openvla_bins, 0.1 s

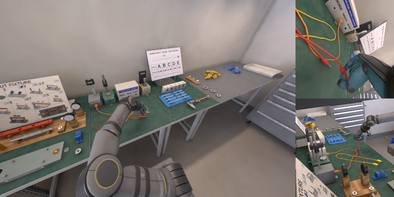R -24 100 690, 42 74 53, 12 -62 77, 4, tips 15 27 90, 15 49 92, 5 37 55. Base. Camera 595, 0 -78 -63

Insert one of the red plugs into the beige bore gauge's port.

127 128 127 128 128 128 0 128 128 128 128 128 128 128 128 128 130 123 128
